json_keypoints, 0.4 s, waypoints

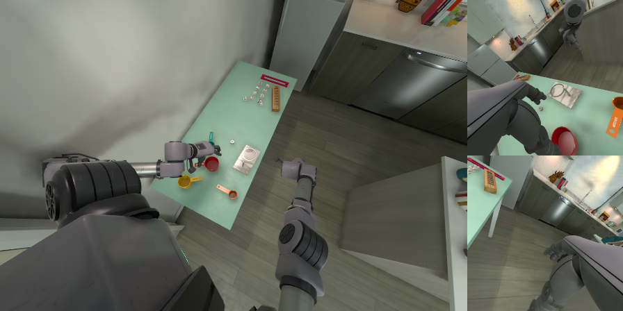R 616 89 134, 0 0 -100, 100 0 0, 96, tips 15 -12 123, 26 105 124, 5 106 125, -16 106 122, -40 102 103. L 272 358 241, 0 0 -100, -100 0 0, 96, tips 15 12 123, 26 -105 124, 5 -106 125, -11 -40 67, -27 -37 60. Base. Camera 195 48 956, 24 33 -92, 81 -59 0
{"right": {"points": [616.4, 88.9, 253.7, 558.4, 89.0, 133.7, 674.4, 89.0, 133.7], "thumb": [15.0, -12.0, 123.1], "index": [25.9, 105.4, 124.4], "middle": [5.0, 106.3, 125.3], "ring": [-16.1, 106.2, 121.7], "little": [-39.7, 102.0, 103.2]}, "left": {"points": [271.9, 358.3, 360.5, 213.9, 358.7, 240.5, 329.9, 358.2, 240.5], "thumb": [15.0, 12.3, 123.0], "index": [25.9, -105.4, 124.4], "middle": [5.0, -106.2, 125.3], "ring": [-11.3, -39.9, 66.5], "little": [-27.0, -37.5, 59.6]}, "base": [0.0, 0.0, 0.000]}

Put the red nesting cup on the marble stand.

{"right": {"points": [616.4, 88.9, 253.7, 558.5, 88.9, 133.7, 674.5, 88.9, 133.7]}, "left": {"points": [278.4, 375.4, 273.9, 226.6, 402.2, 154.0, 329.7, 349.0, 153.7], "thumb": [15.0, 11.9, 123.1], "ring": [-11.1, -39.9, 66.4], "little": [-26.7, -37.5, 59.5]}, "base": [0.0, 0.1, 0.000]}
